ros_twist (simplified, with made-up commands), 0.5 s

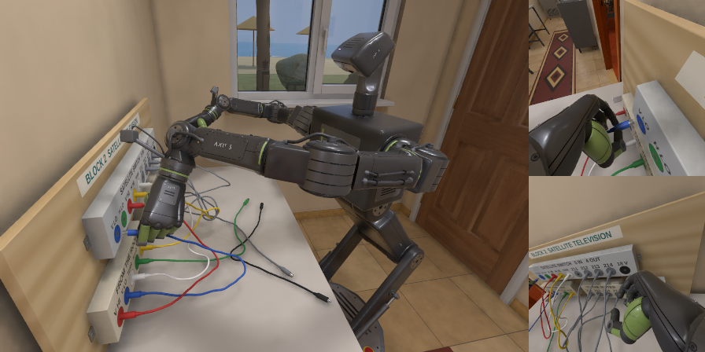R 433 -391 239, 27 77 -58, 94 -34 -1, 10, tips 17 29 106, 18 65 108, 6 44 74, -10 40 66, -21 39 59. L 658 49 205, 42 -29 -86, -25 -95 20, 1, tips 18 -34 106, 19 -56 108, 7 -46 63, -10 -43 55, -22 -42 51. Base. Camera 645 551 574, -43 -78 -45, -88 47 3

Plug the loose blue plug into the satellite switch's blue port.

right_twist: {linear: {x: 0.000, y: 0.000, z: 0.000}, angular: {x: 0.00, y: 0.00, z: 0.00}}
right_gripper: {position: 0.010}
right_thumb: {thumb_x: 0.000, thumb_y: 0.000, thumb_z: 0.000}
right_index: {index_x: 0.000, index_y: 0.000, index_z: 0.000}
right_middle: {middle_x: 0.000, middle_y: 0.000, middle_z: 0.000}
right_ring: {ring_x: 0.000, ring_y: 0.000, ring_z: 0.000}
right_little: {little_x: 0.000, little_y: 0.000, little_z: 0.000}
left_twist: {linear: {x: 0.005, y: -0.011, z: -0.008}, angular: {x: 0.03, y: 0.07, z: -0.02}}
left_gripper: {position: 0.000}
left_thumb: {thumb_x: 0.000, thumb_y: 0.000, thumb_z: 0.000}
left_index: {index_x: 0.000, index_y: 0.000, index_z: 0.000}
left_middle: {middle_x: 0.000, middle_y: 0.000, middle_z: 0.000}
left_ring: {ring_x: 0.000, ring_y: 0.000, ring_z: 0.000}
left_little: {little_x: 0.000, little_y: 0.000, little_z: 0.000}
cmd_vel: {linear: {x: 0.000, y: 0.000}, angular: {z: 0.000}}
